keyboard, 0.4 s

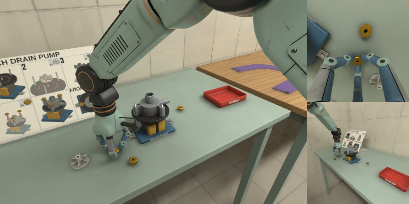R -142 404 396, 1 100 0, -77 0 -64, 19, tips 0 -18 146, 15 9 147, -15 8 146. Camera 422, -2 51 86, 100 5 0

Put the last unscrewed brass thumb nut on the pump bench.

> f5 e1 x14 thumb 0 -9 4 index 13 7 6 middle -10 5 5
